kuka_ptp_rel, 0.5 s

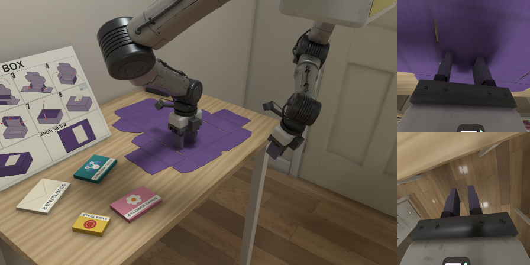R joints 18 14 -113 105 -6 -94 119, 94 -5 826, 34 -5 -94, -13 -99 0, 20. L joints 51 27 -111 92 46 -58 77, 348 115 814, 0 0 -100, -14 -99 0, 45. Torso joints 707. Base. Camera -238 873 1408, 50 -71 -51, -80 -60 5

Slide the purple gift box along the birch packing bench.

L: PTP_REL {A1 -1.70, A2 0.09, A3 -0.56, A4 3.29, A5 -3.66, A6 -1.88, A7 4.09}
